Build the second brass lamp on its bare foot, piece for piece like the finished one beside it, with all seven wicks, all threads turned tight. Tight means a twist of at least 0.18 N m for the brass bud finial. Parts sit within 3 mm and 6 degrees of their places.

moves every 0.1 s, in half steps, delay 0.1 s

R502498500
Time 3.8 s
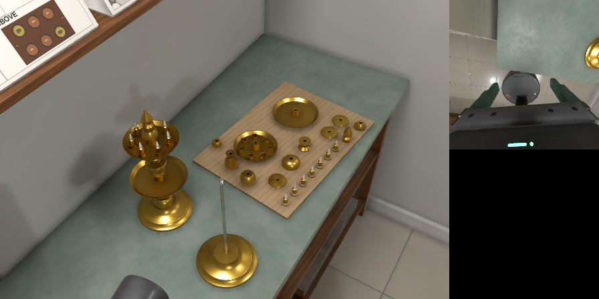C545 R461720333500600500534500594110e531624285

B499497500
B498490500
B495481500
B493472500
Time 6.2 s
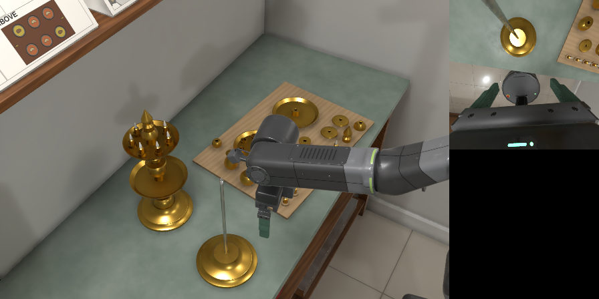C545 R517720416500600500534500594110e587624368

hold
R507508521501502506500
R512518547504502509492
R518526570506504515500
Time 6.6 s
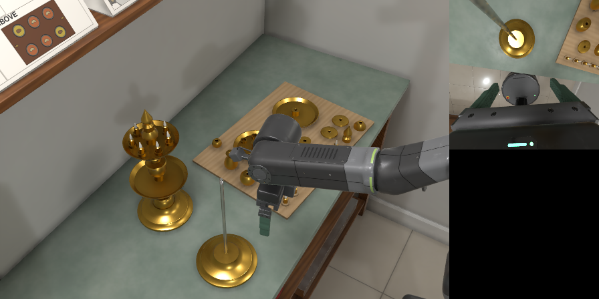C545 R517721419497600501535500594110e587624368

R520532586507506519488
R524536593509506520500
R524538595509506520494
R524536595509506520500
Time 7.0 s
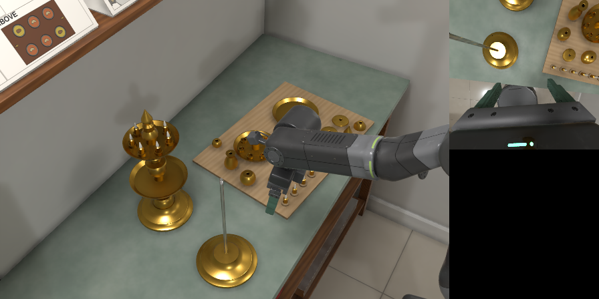C545 R522729438484598506539500592092e586625374

R523536597509506520496
R523536597511506520500
R525534597511506520495
R525534597511506520500
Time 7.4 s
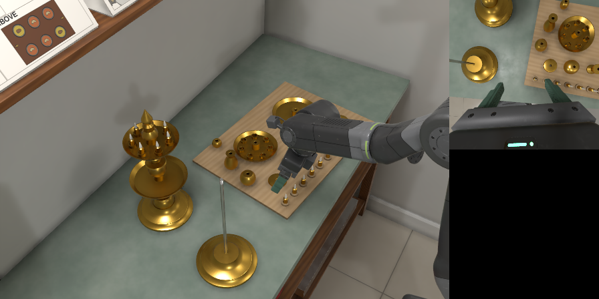C545 R526736457471595513542501591088e584628385

R523534597511506520494
R522534595511506520500
R524534595511506520496
R524534595511506520500
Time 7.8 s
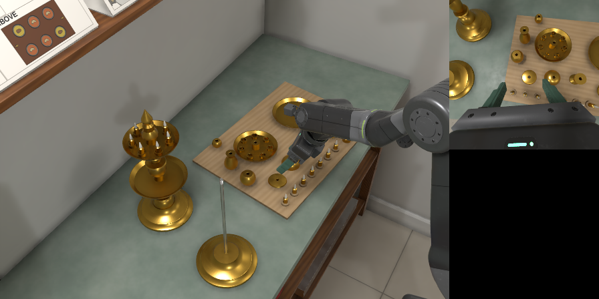C545 R532745482456587523546500589073e583634399

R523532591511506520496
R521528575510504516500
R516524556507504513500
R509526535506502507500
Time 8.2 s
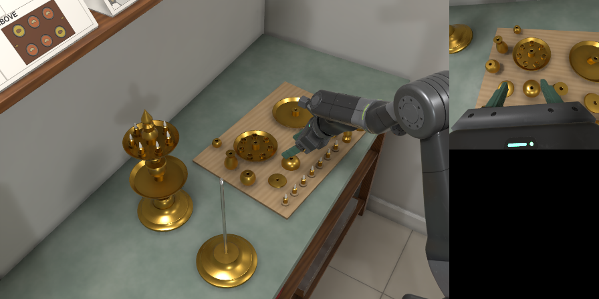C545 R537753501446579530550500587069e585642415

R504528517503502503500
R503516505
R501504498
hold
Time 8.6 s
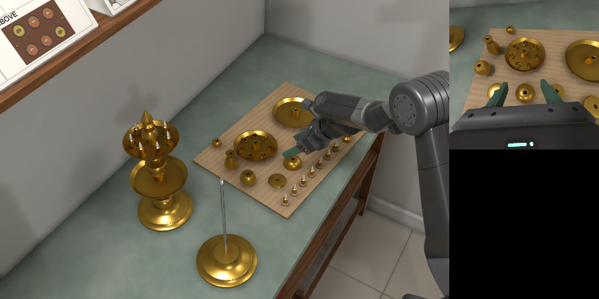C545 R538757505445577532551500586069e585646421

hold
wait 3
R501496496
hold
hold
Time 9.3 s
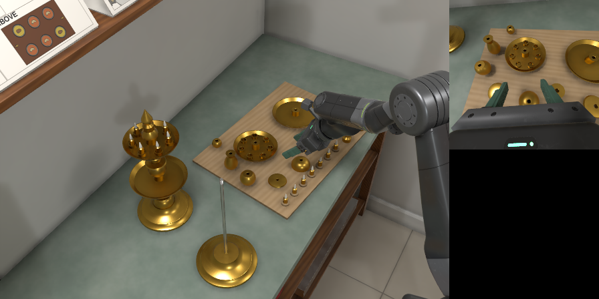C545 R538757504445577532551500586069e585646420

hold
R515498494500494500500
R531498490500488502500
R534498489500488502500
R526498489500490500500
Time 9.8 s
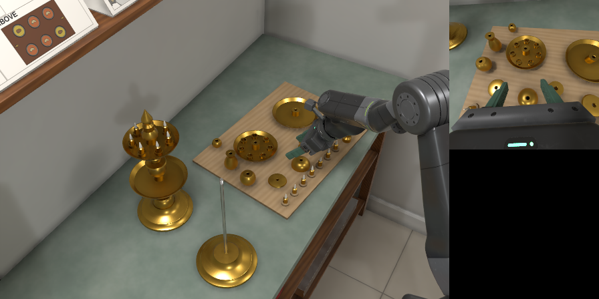C545 R540757504444577531548500588069e587645421

R515498492500494500500
hold
hold
hold
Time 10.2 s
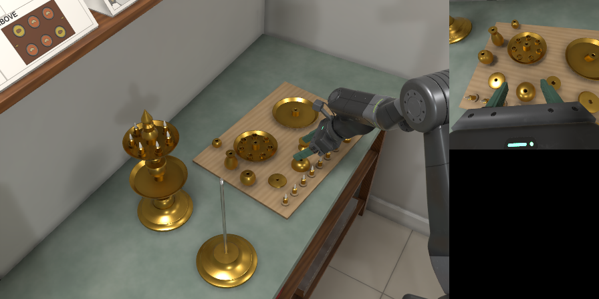C545 R545757502441576527543500590069e590645421

R500522498
R502546500
R502558500
R501556498
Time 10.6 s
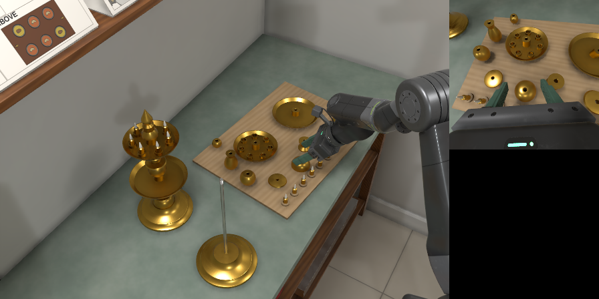C545 R545764503441576527543500590069e589647424

R500542498
R501524498
R501510498
hold
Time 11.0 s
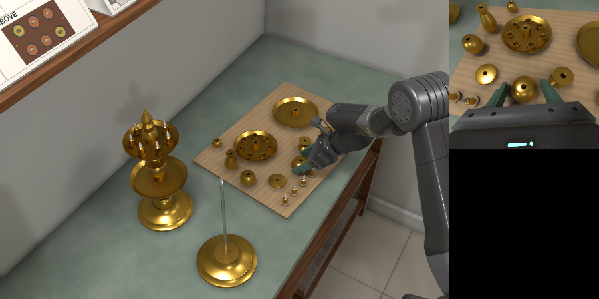C545 R545773502441576527543500590069e588652429

hold
R500498498500500500460
R500498498500500500460
R500498498500500500460
hold
R501498498500500500460
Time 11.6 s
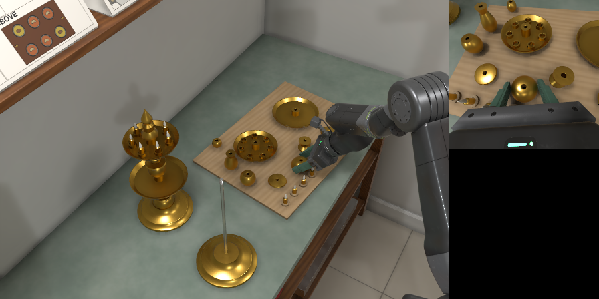C545 R544773502442576527543500590058e588653430

R501498498500500500490
R501498498500500500490
R501498498500500500490
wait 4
R501478498
R501454498
R499428496
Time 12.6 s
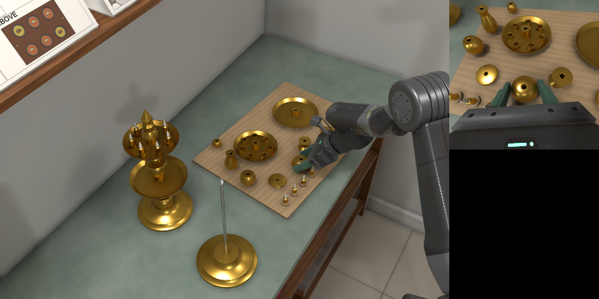C545 R544770503442577527543501590058e588652429

R496414491502498500500
R486412479500492500500
R476418463500488502500
R463424445500482502500
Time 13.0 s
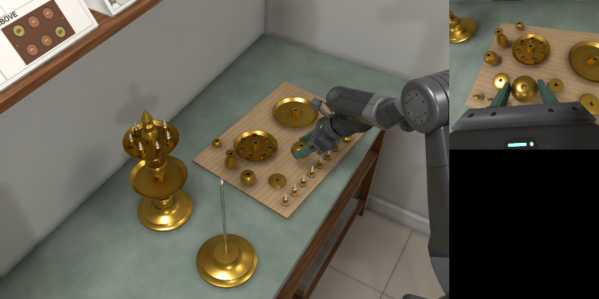C545 R543755500441577525540500592058e589643419

R456428433500478500500
R451428428500478500500
R450428426500476502500
R450428426500476502500
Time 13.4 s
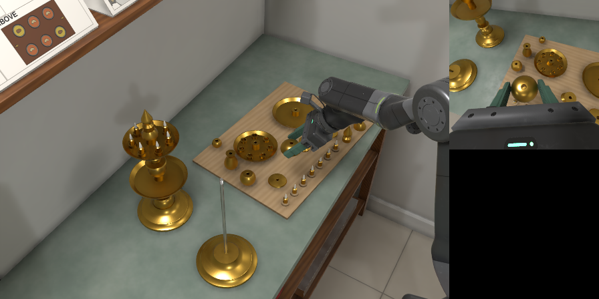C545 R533739487438577517526500597058e589635406

R452426426500476500500
R452426426500476500500
R450428426500476502500
R450428426500476502500
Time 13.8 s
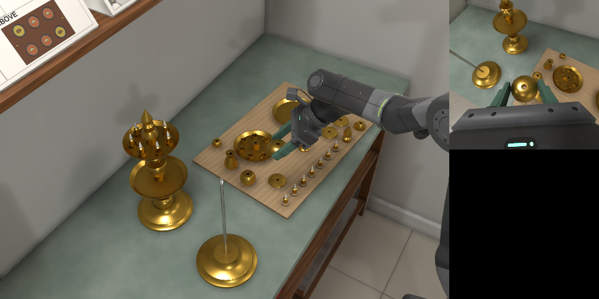C545 R521721469436577504506500600058e590629393

R452426426500476500500
R452426426500476500500
R450426426500476502500
R450426426500476502500
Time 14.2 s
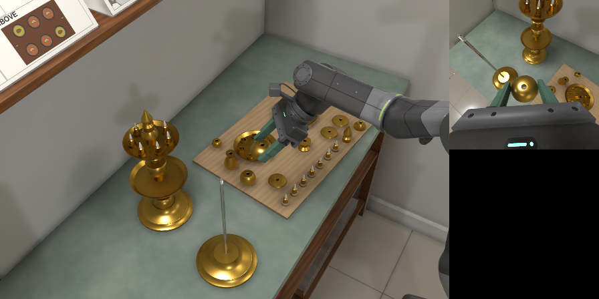C545 R510706453437577492487500599058e591626383

R452428426498476500500
R454428427498476500500
R455432429500476502500
R456446433500482502500
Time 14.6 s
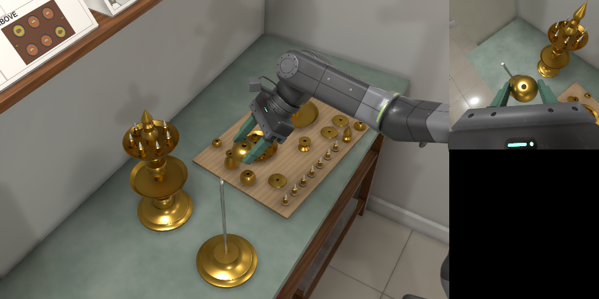C545 R499691437439577480470500595058e592625377

R459462438499488502500
R463480445
R470498454500498500500
R482514470
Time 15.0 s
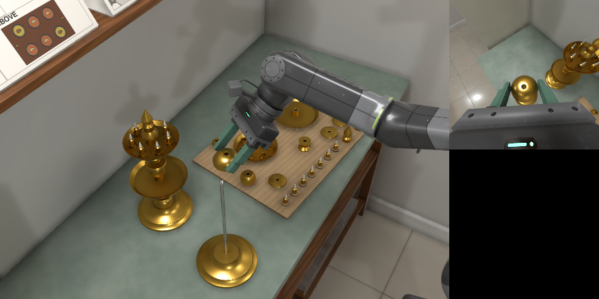C545 R490684424440576475462500593058e591624373

R492522485
R499514494
hold
hold
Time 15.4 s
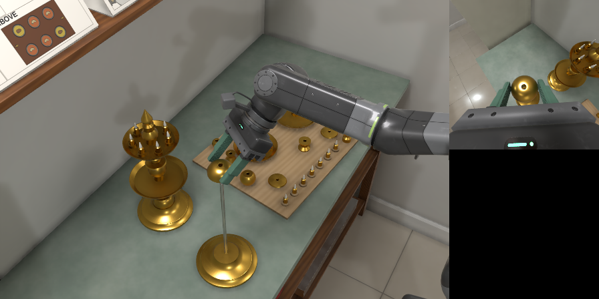C545 R487688421441577475462500593058e590624372

R504496499
hold
hold
R504498499
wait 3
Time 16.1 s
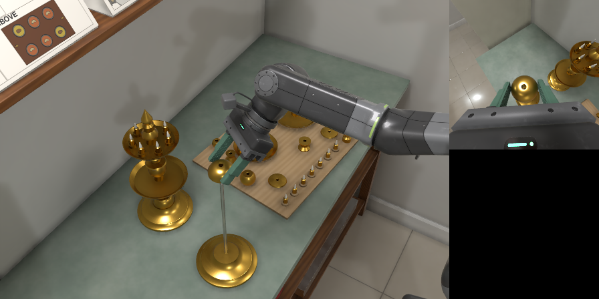C545 R488688421441577475462500593058e590624372

R504512499
R504526499
R502524500
R501518498
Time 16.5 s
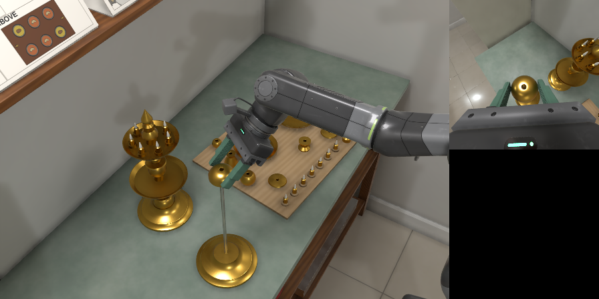C545 R488693421441577475462500593058e589624373

R503518497
R504528499
R504546499
R504564499
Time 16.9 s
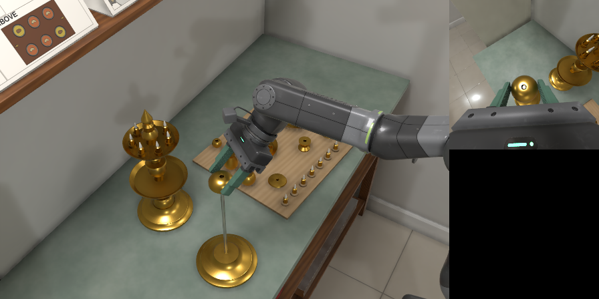C545 R488698421440576475462500593058e588625374

R504578499
R506584499
R506588499
R504588499
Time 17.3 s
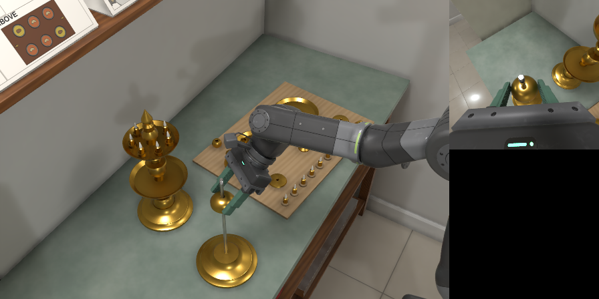C545 R488717421440576475462500593058e583627377

R504588499
R504586499
R504586499
R504586499
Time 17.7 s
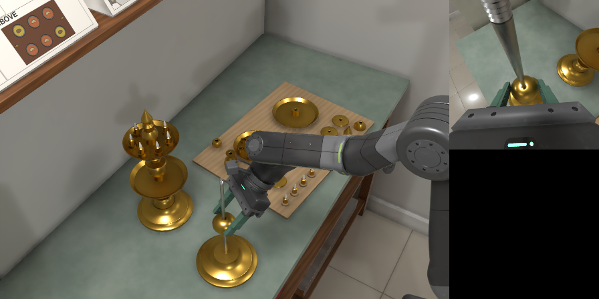C545 R488737421440576475462500592058e575631383

R506586499
R506584499
R506576499
R506564499
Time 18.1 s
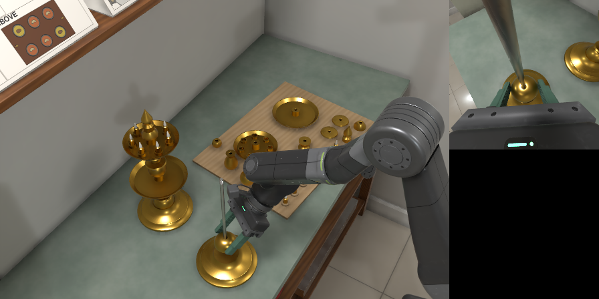C545 R488757421440576475462500593058e565638391

R506542499
R503524497500500498513
R503510497
hold
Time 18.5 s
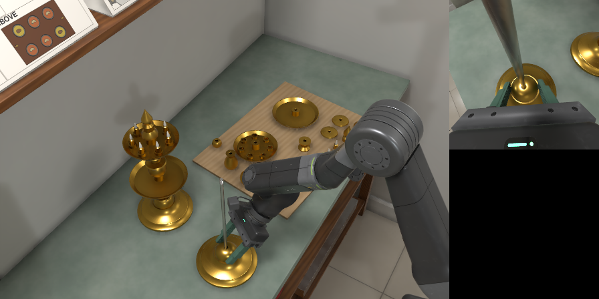C545 R488765421440576475462500593058e560643396

hold
hold
hold
hold
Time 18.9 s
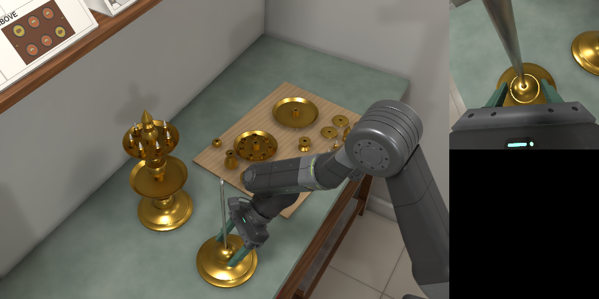C545 R488766421441577475462501593071e560643396

hold
R502498500
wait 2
R520486505
R541472516
R555464529
R560466540500502500500
